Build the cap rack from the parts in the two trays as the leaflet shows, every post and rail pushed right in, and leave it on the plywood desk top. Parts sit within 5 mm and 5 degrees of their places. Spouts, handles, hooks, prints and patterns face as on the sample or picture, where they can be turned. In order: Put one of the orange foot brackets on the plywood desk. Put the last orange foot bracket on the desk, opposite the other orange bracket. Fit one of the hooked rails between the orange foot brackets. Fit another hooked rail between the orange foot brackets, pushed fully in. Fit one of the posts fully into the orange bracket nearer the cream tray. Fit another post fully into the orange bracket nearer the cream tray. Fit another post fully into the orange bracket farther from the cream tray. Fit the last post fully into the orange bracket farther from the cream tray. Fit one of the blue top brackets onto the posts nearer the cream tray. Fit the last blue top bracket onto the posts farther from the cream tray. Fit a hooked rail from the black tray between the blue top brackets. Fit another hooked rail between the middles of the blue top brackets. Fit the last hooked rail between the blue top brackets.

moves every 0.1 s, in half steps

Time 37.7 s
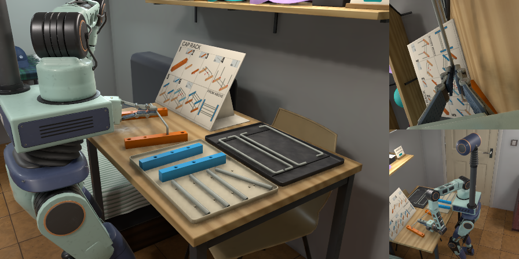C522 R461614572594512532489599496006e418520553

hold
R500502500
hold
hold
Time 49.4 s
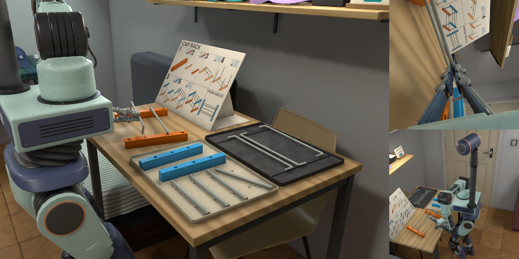C522 R449611546598511517511401504006e388515544

R502524501
R500524500501498503500
R500526500499498504500
R497534498499500509500
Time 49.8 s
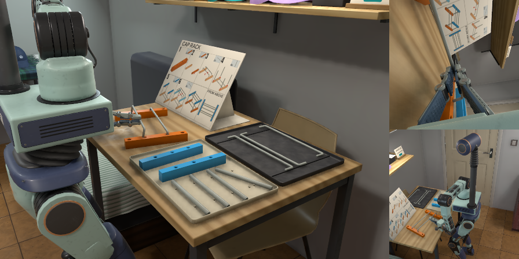C522 R450614546598510518509400504007e387519545

R494544498499500512500
R493542500499500512500
R493544500
R493542500
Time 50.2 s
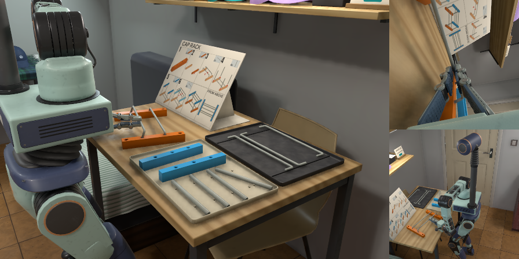C522 R450615546598508518507400502009e386522545

R493534500495500514500
R494526498498500510500
R493526500498500510500
R493530500
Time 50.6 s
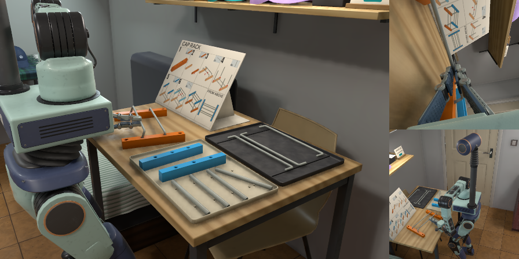C522 R450615546598506518506400502007e386523545

hold
R501502503500500500500
hold
hold
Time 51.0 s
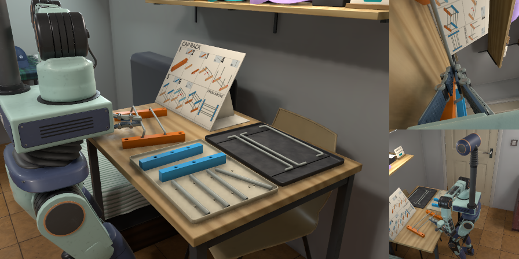C522 R450615547598506518505400502006e385523544

hold
hold
R500506500498500503500
R500508500
R500510500497500505500
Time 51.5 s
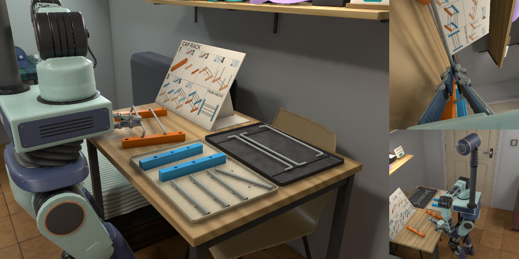C522 R450615547598506518506400502006e386523545

R500514500
R500514500498500506500
hold
hold
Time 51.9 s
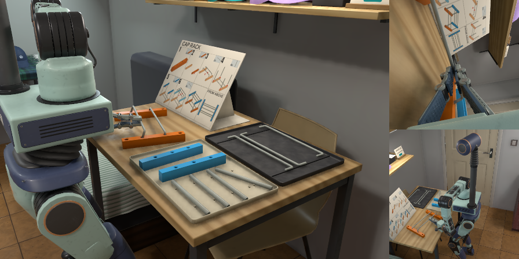C522 R450615547598507518507400502006e386522545

R502500501500500500500
hold
hold
hold
hold
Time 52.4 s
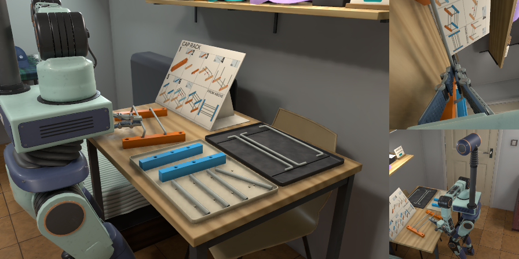C522 R450615547598507518507400502006e386522545

R500502500500500500510
hold
hold
R498504499498500503500
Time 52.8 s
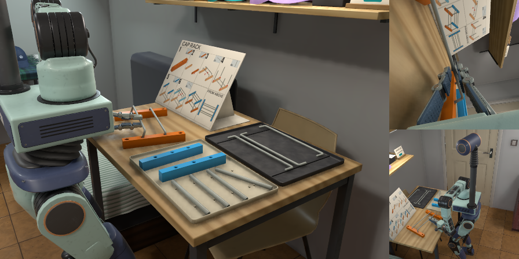C522 R450615547598507518507400502017e386523545

R497506498497500505500
R497504498498500503492
R494500498
R494500498
